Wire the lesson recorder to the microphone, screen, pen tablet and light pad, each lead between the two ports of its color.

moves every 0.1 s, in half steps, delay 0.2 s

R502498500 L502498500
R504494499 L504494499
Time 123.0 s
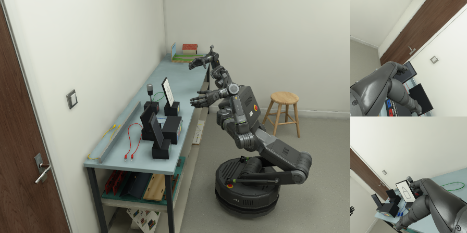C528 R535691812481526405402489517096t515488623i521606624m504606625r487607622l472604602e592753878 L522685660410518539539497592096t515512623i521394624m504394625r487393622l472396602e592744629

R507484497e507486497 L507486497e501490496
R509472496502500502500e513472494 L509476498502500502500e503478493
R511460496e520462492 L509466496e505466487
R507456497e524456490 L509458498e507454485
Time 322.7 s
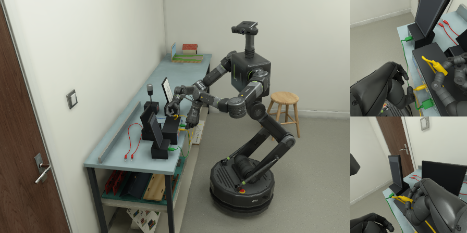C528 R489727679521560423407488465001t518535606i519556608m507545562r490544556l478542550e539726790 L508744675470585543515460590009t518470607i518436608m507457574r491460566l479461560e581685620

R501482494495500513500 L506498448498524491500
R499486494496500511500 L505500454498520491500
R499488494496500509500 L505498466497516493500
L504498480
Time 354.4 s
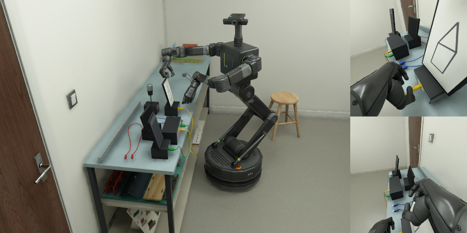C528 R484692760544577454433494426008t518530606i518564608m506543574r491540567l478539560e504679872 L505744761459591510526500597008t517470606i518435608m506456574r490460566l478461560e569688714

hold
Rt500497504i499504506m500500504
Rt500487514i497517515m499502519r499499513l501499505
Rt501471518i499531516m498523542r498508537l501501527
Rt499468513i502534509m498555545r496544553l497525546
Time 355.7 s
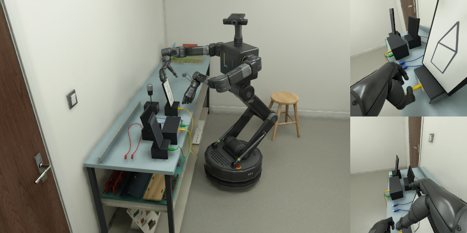C528 R484692760544577454433494426096t515488623i521606624m504606625r487607622l472602603e504679872 L505744761460591510526500597008t517470606i518435608m506456574r490460566l478461560e569688714

R488476532492514500500t500515501i500488501m500488500r500488500l500493503
R476468548486522499500t500507500i500487500m500488500r500488500
R469466555482528499500t500503500i500499500m500499500r500493500l500495502e512494565
R459474551480532498500t500515500i500495501m500497500r500495500l500496502
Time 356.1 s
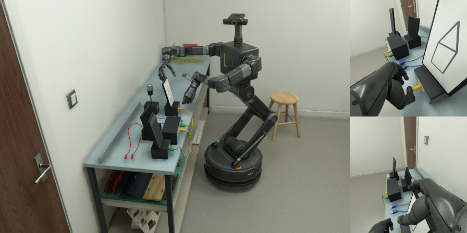C528 R481689765539575446426491433076t515502624i521593625m504594625r488595622l472596606e505679879 L505744761460591510526500597008t517470606i518435608m506456574r490460566l478461560e569688714

R455480544480534496500t500502500i500497500m500498500r500498500
R452494536483532495500t500507500m500497500r500498500l500498501
R449498533481532494500t500494500m500497500l500498501
R448506535481532494500l500499500
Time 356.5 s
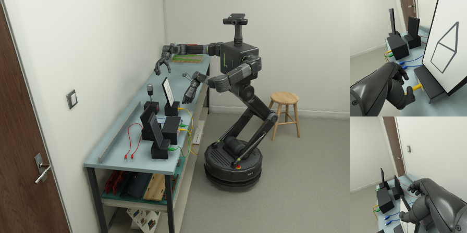C528 R472685774528566431414486451066t515509624i521589626m504592625r488591622l472592608e507678888 L505744761460591510526501597008t517470606i518435608m506456574r490460566l478461560e569688714

R448510539481534494500
R454514540481532492500
R456518540481532492500
R458526537479532492500
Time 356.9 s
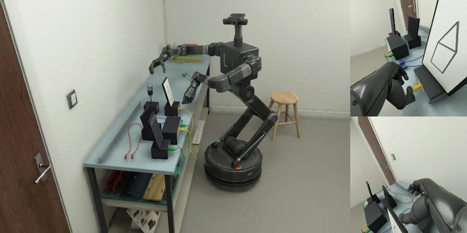C528 R460686781513555418405485474069t515505624i521589625m504590625r488590622l473588609e509682895 L504744761460591510526500597008t517470606i518435608m506456574r490460566l478461560e569688714

R464532530478530490500
R470546519478530490500
R473560505478530490500
R481576484480528490500
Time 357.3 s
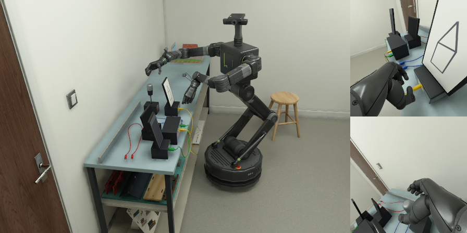C528 R450693788496540409400490500069t515505624i521589625m504590625r488590622l473588610e513693899 L504744761460591510526500597008t517470606i518435608m506456574r490460566l478461560e569688714

R483582470480524490500e516592450
R490570467483518493500e517576452
R495550475489512496500
R501524486494508499500
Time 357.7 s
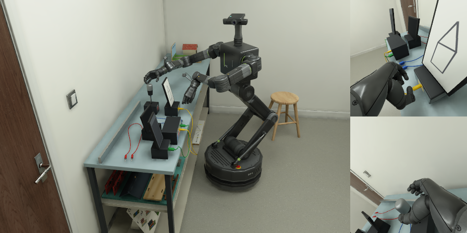C528 R446707784484529406401498516069t515505624i521589625m504590625r488590622l473588610e515707894 L504744761460591510526500597008t517470606i517435608m506456574r490460566l478461560e569688714

hold
hold
hold
hold
